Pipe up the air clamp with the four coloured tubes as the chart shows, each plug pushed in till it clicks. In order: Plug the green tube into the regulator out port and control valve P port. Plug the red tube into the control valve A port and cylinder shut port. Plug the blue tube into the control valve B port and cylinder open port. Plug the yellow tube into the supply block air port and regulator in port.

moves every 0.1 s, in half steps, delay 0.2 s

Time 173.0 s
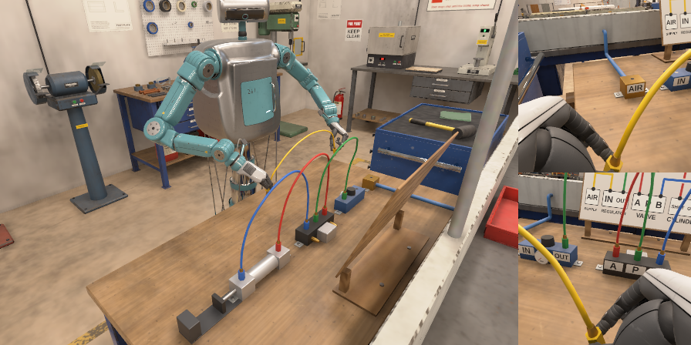C526 R505641515545580539563502423003t514534624i516561625m506545563e398593541 L588641604464579450418499557003t513466624i516439626m506455563e565575707

R604484526511508489500 L523486436489492509500
R604484520507508493500t500510496i502490497 L528486433493492505500
R607484514502508498500t500513496i502487496 L532484431498492502500
R608484510500508500500t501515495i503485495 L534484427500492502500
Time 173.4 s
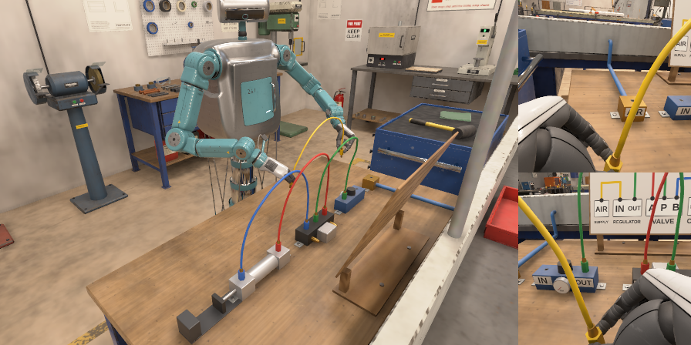C526 R527637520554573543559503419003t514534624i516561625m506545563e416605545 L593637591461570441415497553003t513466624i516439626m506455563e568580699

R608486506500510502500t502517494i503483494 L534486425502490502500t502487496i501512496
R608488504500510502500t502519493i503481493e603494493 L533488421500490500500
R610488504500510502500t503521492i503479492e594480468 L533488419500490500500t502485495i502514495
R609490500500510500500i503480492e591470458 L532490415502490500500t503483494i503516494
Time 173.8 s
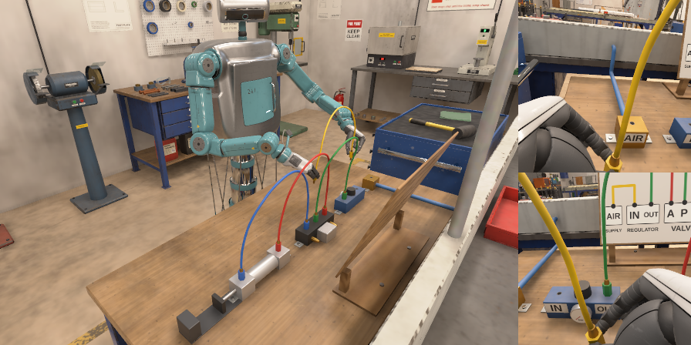C526 R550634522556572540554505416003t514535624i517560625m506545563e439609549 L600634575463569438412496547003t513466624i515439626m506455563e569589686

R607492496502512500500t503522491i503480492e596462464 L532492411502488500500t502480493i503518493
R606494488502514502500e604458487 L532494407500486502500t503478492i504520492
R602498483500516502500e608456508 L532498407500484502500t503476491i504522491
R578500484500518502500 L528500429502482502500
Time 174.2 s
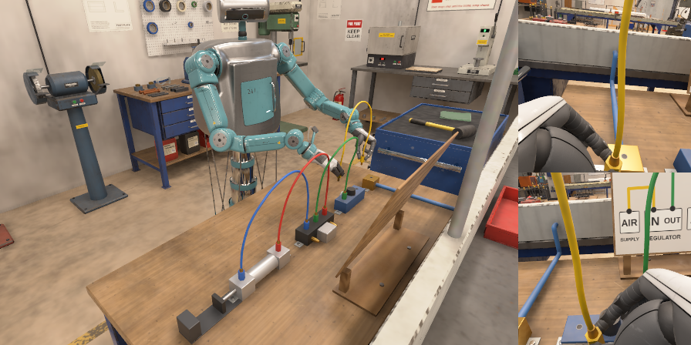C526 R574632521558573536547506412002t514535624i517560625m506545563e459603541 L606632557468570436409495540003t514465624i516440625m506455563e569594667

R550500485502518502500 L521500454502482502500
R521500490e528482503 L510500479
Rt503519493i502483493e509492495 L503500492t505481493i498520492
R498502498t503516494i502485494 L502498500500498498500t506488496i497513495
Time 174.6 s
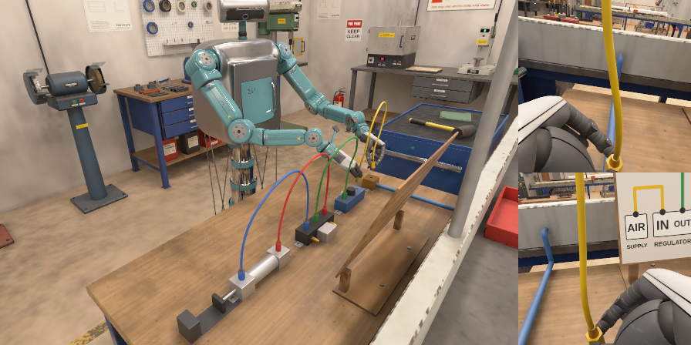C526 R589632518561573530537507407002t514535624i516560625m506545563e478595544 L612632543474569433405492530001t512464624i521440626m506455563e568595648

Rt502509497i501492497m500500499 Lt506490497i498510496
Ri501492498
L500500500t501488496
Li501510497
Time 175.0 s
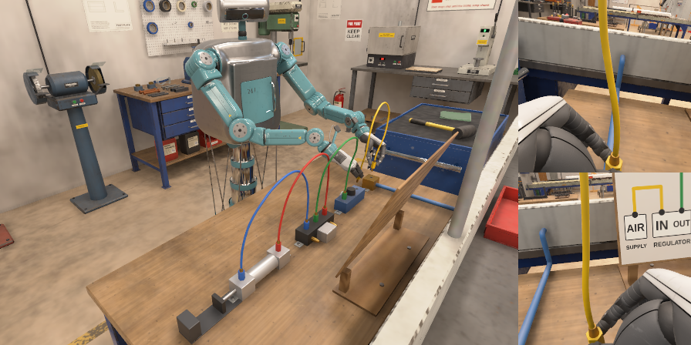C526 R589632517561573530536507407003t514535624i516561625m506545563e479594543 L612632543475570433404493528003t516466625i516440625m506455563e567595647

hold
R498500498 L500500498
hold
Lt499489497
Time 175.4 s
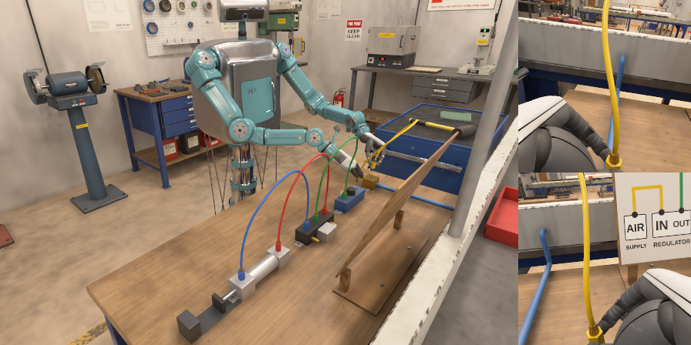C526 R589632517561573530536507407003t515535623i515562625m506545562e479594543 L612632543475570433404493528003t516465624i515439625m506455563e567595647

Rt500508498i502490497m500500501
hold
hold
hold
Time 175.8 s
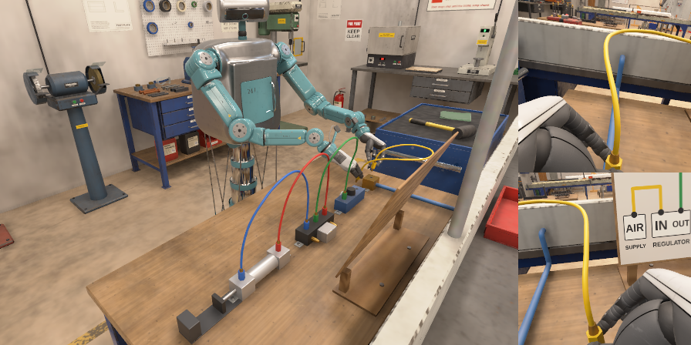C526 R588632517561573530536507407003t515535624i516561625m506545562e479594543 L612632542475570433404493528003t516465625i515439625m506455563e567595647

hold
Lt498489496
hold
hold
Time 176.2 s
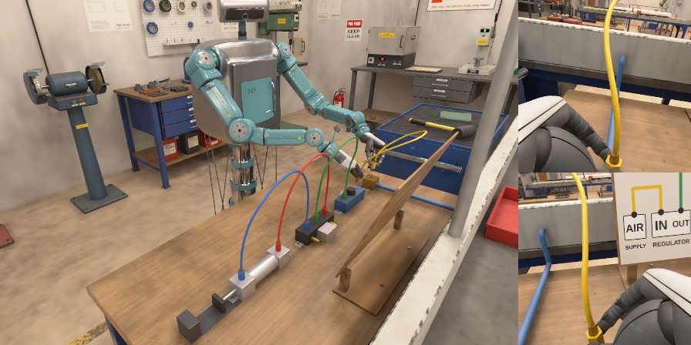C526 R588632517561573530536507407003t515535624i516561625m506545563e479594543 L612632542475570433404493528003t515465625i515439625m506455563e567595647

hold
hold
hold
hold
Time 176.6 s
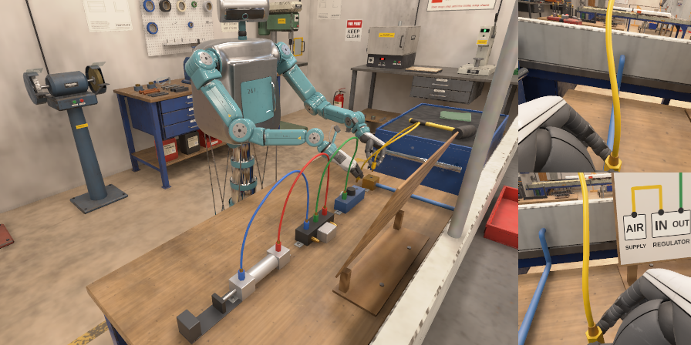C526 R588632517561573530536507407003t515535624i516561625m506545563e479594543 L612632542475570433404493528003t513465624i515439625m506455563e567595647

hold
hold
Rt499509497
hold
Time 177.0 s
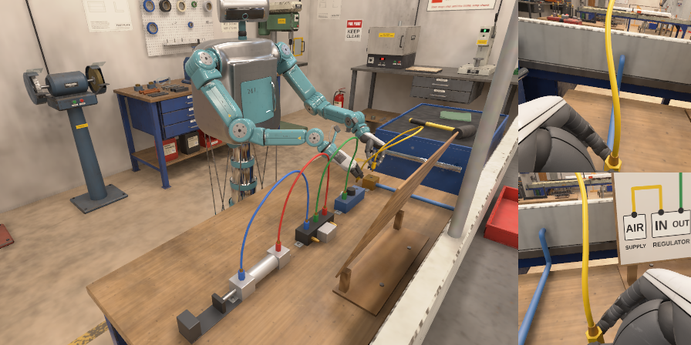C526 R588632517561573530536507407003t515535624i516561625m506545563e479594543 L612632542475570433404493528003t513465624i515439625m506455563e567595647

hold
hold
hold
hold
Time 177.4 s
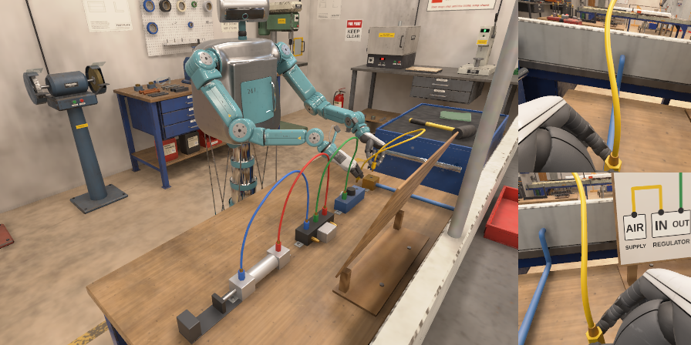C526 R588632517561573530536507407003t514535624i516561625m506545563e479594543 L612632542475570433404493528003t513465624i515439625m506455563e567595647

hold
hold
hold
hold
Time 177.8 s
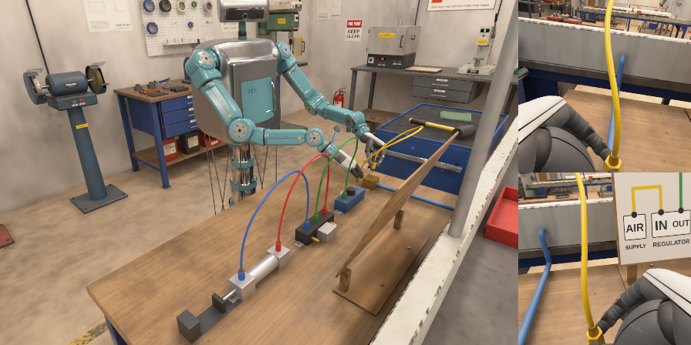C526 R588632517561573530536507407003t514535624i516561625m506545563e479594543 L612632542475570433404493528003t513465624i515439625m506455563e567595647

R502502500
R506510503 L502508502
R510520503e510492497 L502516502t500491497
R508526503t500507498i501491497e509492495 L500524502
R504528500e507494495 L500524500
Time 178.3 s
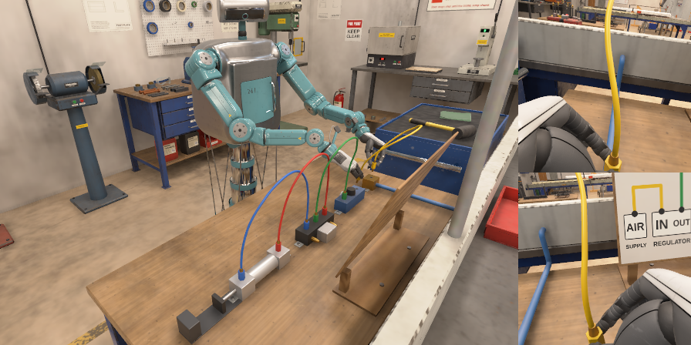C526 R589633517561573530536507407003t514535624i516561625m506545563e479594543 L612633542475570433404493528003t513465624i515439625m506455563e567595647

R500524502e504496496 L500524502i502510497
R500520500i501492498e503496494 L498520500
R500516500e503496494 L498516500
R498514500498500502500e503496494 L498512500502500500500
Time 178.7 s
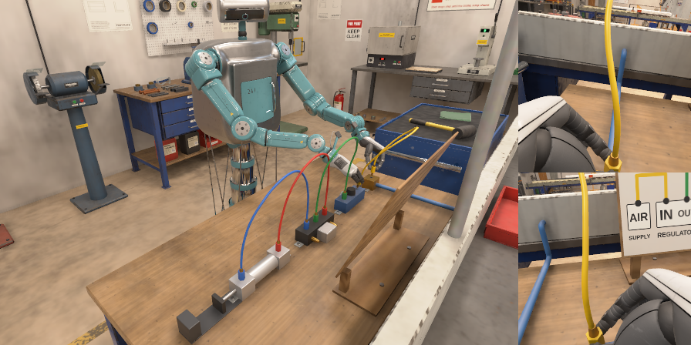C526 R590639518561573530536507407003t514535624i516561625m506545563e481593542 L612638543475570433404493528003t513466624i515439625m506455563e566596646

R498506500495500508500e505494494 L498506500511502495500
R496504502491500513500 L498500498519502490500
R496502502486500517500t500510497i501490497e511486491 L498498498526500487500
R496502502484498518500t500512496i502488496 L496498498530500485500
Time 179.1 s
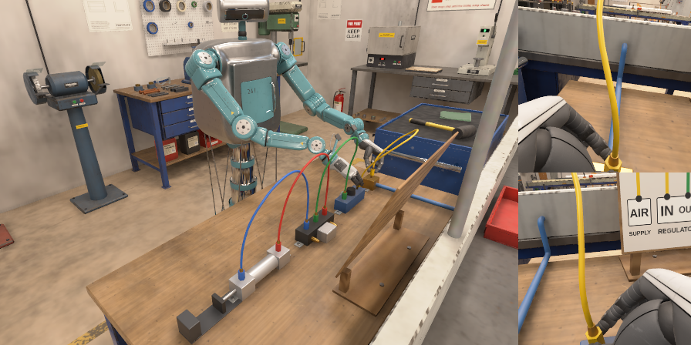C526 R590641518560575529536506407003t514535624i516561625m506545563e481592541 L612640543475572435404493529003t513465624i516439625m506455563e566596645

R496502502484498520500t500513495i502486495e517478488 L496498496530502483500
R496502504486498519500t501515495i503484495e517478488 L496500496528502485500
R496506500491500513500t501516494i503483493 L498502500519500490500
R498508500t501517494i503482493e507490495 L498504502
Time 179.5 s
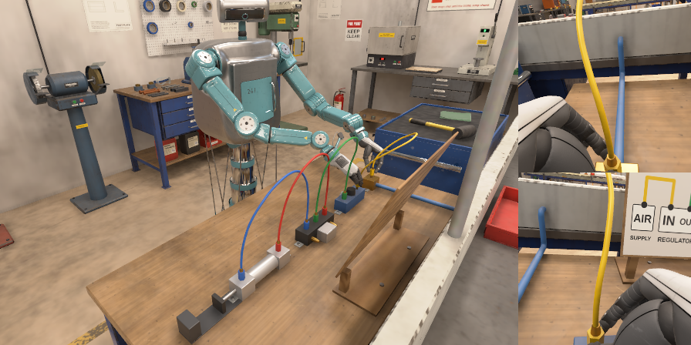C526 R589641518550584521537501407002t515535624i516561625m506545563e484588539 L612640543484586451404498529003t513465624i516439625m506455563e566595641

R498508502t500517494 L500506502
Lt501489497i501512496
Lt502487496i502513495
Lt502486496i502515495
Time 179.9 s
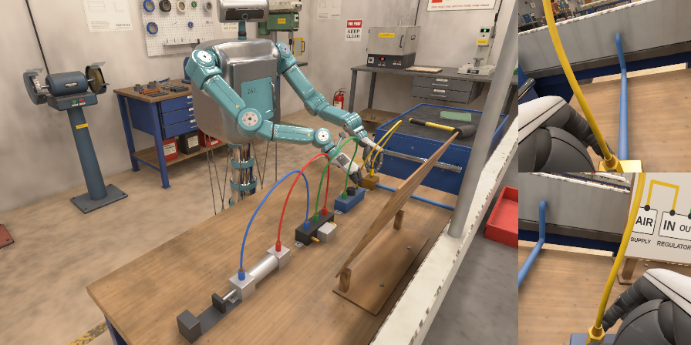C526 R589641518545587517537499407002t515535624i516560625m506545563e486586537 L611640543488590458404500529003t513465624i516439625m506455563e566594638

Lt502483494i502517494
Lt502481493i502518493
Li503519493
Lt503481493
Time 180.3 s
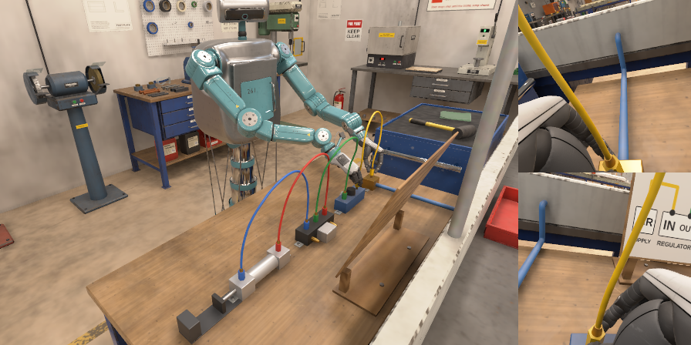C526 R589641518545587517537499407002t515535624i516560625m506545563e486586537 L611641543488590458404500529002t513465624i516440625m506455563e566594638

hold
hold
hold
R498508500t501521492i503480492 L500506500t503478492i504522491
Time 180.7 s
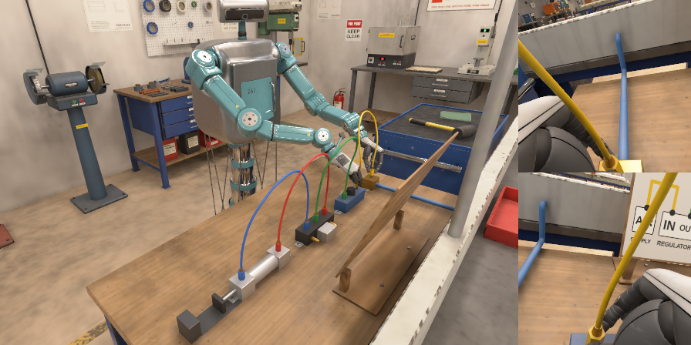C526 R588641518545587517537499407002t515535624i516560625m506545563e486586537 L611641543488590458404500529002t513465624i516440625m506455563e566594638

R498512500t502525489i504476489 L500508500t504473489i505526488
R498516502i504475489 L500512502i505527488
R498518502t501526489e502498500 L498516502t504473488
R498522502e502496498 L498518502
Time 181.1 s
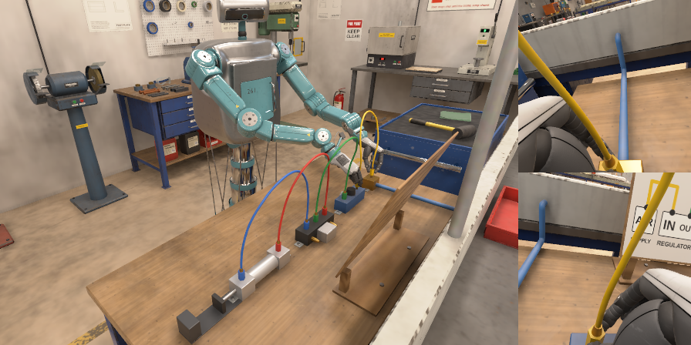C526 R588641518545587517537499407002t515536623i517560625m506545563e486586537 L612641543488590458404500529002t513465624i516440625m506455562e566594638

R498518500e502496498 L498520502
L500520502
hold
hold
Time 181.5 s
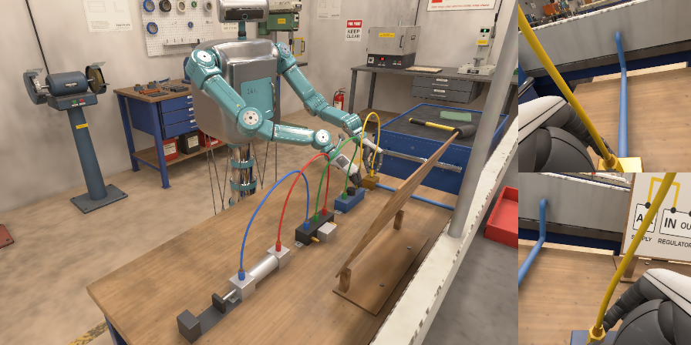C526 R589643518546587517537499407001t515536623i516560625m506545563e486585537 L611642543488590458404501529001t513464624i516440625m506455563e566595638

hold
hold
hold
hold
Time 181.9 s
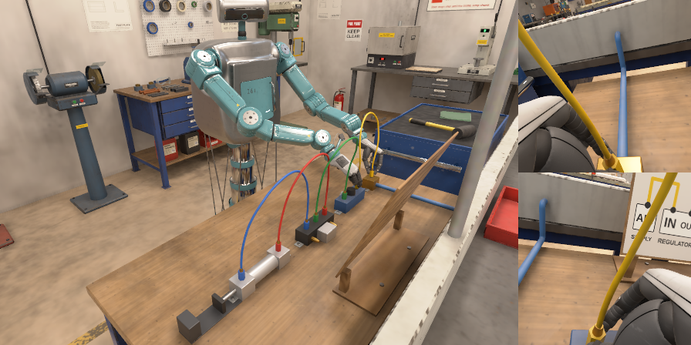C526 R588643518546587517537499407001t515536623i516560625m506545563e486585537 L611642543488590458404501529001t513464624i516440625m506455563e565594638

hold
hold
hold
hold
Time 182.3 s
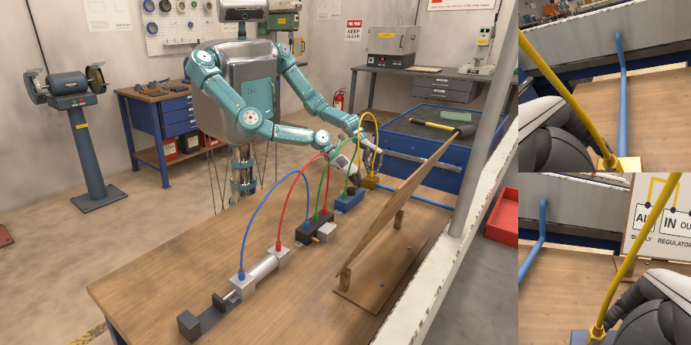C526 R588643518546587517537499407001t515536623i516560625m506545563e486585537 L611642543488590458404501529001t513464624i516440625m506455563e565594638

R496522502t503535481i507466481 L498518502t507464481i507536479
R496528502t503537479i507463479e504500504 L498524502t507462479i507538477
R494532503t503538479i508463478e506498503 L498530504i508539476
R494538503t505537480e506498505 L495534506t507462479
R494542501e505502509 L495538506t507461478
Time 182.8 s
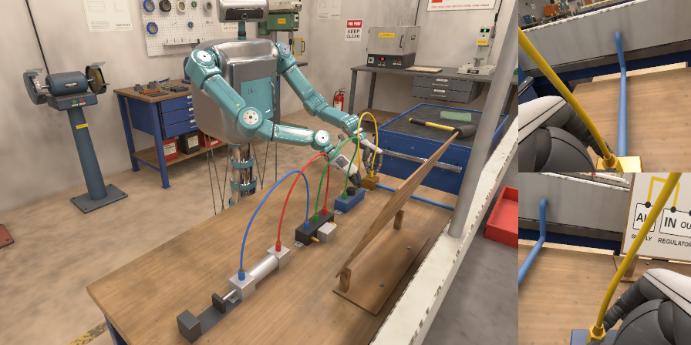C526 R588643518546587517537498407001t515537623i516560625m506545563e486585537 L611642543488590457404501529001t513463624i516440625m506455563e565595638

R494544503e505504511 L495544506
R494542503e505502511 L495546508
R494546503e507502511 L495550508
R494542503e505504511
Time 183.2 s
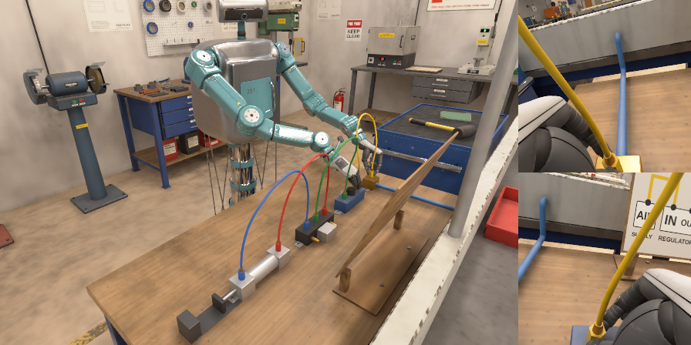C526 R588645518547587516537498407000t516537623i516560625m506545563e487584536 L611643543489589456404502529000t514463623i516440625m506455563e565595638

hold
hold
hold
hold
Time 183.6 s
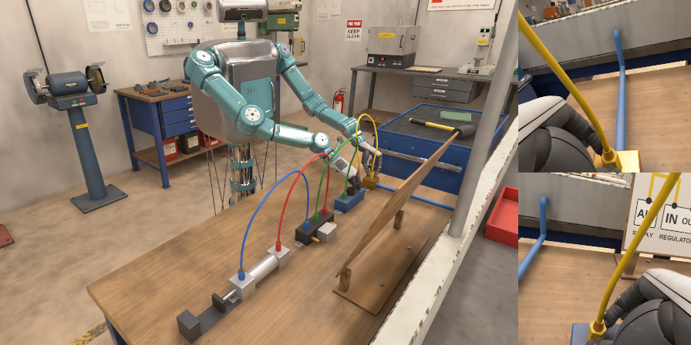C526 R588646518547587517537498407000t516538623i516561625m506545563e487583536 L611645543489589456404502529000t514462623i516439625m506455563e564595638

hold
hold
hold
hold
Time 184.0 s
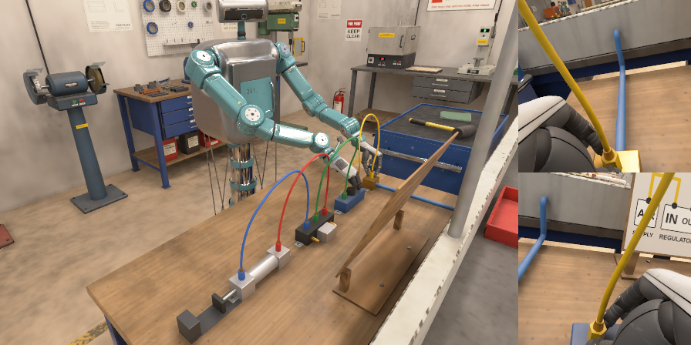C526 R588646518547587517537498407000t516538623i516561625m506545563e487583536 L611645543489589456404502529000t514462623i516438625m506455563e564595638

hold
hold
hold
hold
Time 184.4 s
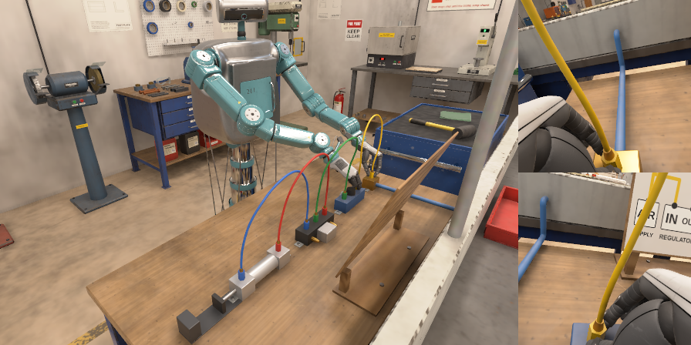C526 R588646518547587517537498407000t516538623i516561625m506545563e487583536 L611645543489589456404502529000t514462623i516438625m506455563e564595638

R496524502 L498520504
R500510502 L500506502
R500502502 L500502502
R500500502t503528486i505470485 L500498502t505471486i506532485
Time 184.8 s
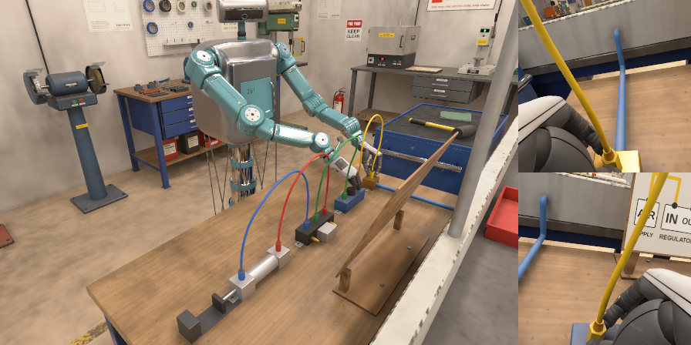C526 R588645518546587517537498407000t516537623i516561625m506545563e487583535 L611645543489590457404501529000t514462623i516439625m506455563e564595638

R500500502t501510497i501489497 L500496502t502489496i502512496
R500498502t501500500i500501500 Lt501500500i500499500
R500498502t501499500i500501500 L500496502t500501500i500499500
R498496502t501499500i501501500 L502492502t500502500i500499500
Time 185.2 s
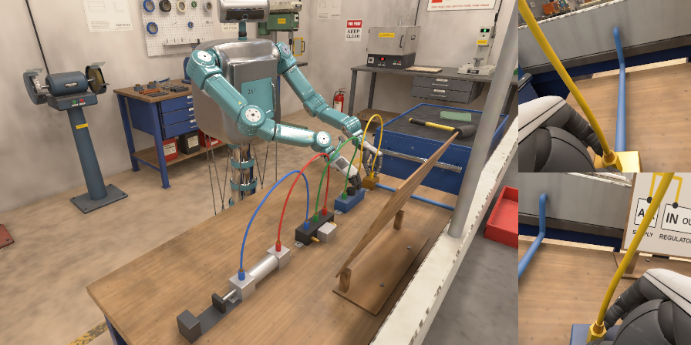C526 R588645518545588517537499407002t515536623i516561625m506545563e487583535 L611645543488590458404500529001t514463623i516438626m506455563e565595638

R490484499t501498499i501501499 L501482510498500500500i500499499
R478470498500500498500t500493500i500505500m500500502 L500468522496500502500t500507500i500496500m500500502e512498534
R455456505503500494500t499490501i499508500m500499506 L491456543492500503500t501511500i500491499m500501506e513504562
R436450513505500490500t499491501 L479450562489500505500t501510501i499493500m500502507
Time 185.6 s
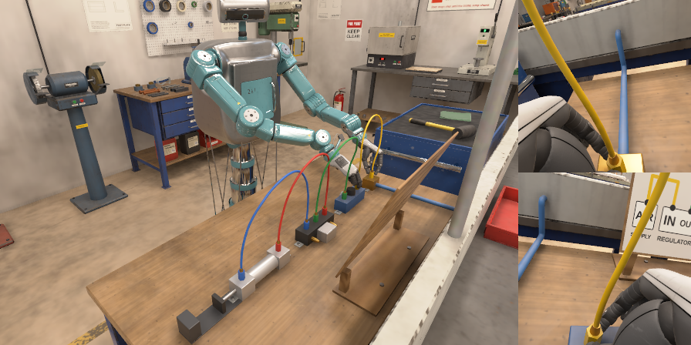C526 R587643518545588517537499407005t516534623i517564625m506545563e486583533 L611642545488590458404500529005t514465623i516435626m506455563e565595639

R421456521505500490500i499502500m500500506 L468456573485500504500t501507501i499498500m500501507
R416464529503500488500m500500506e410520460 L461466576485500504500m500500506
R415476537503498488500 L455476580485502504500i500502500m500500502
R419484541505498490500m500500502 L453482577485502504500m500500502
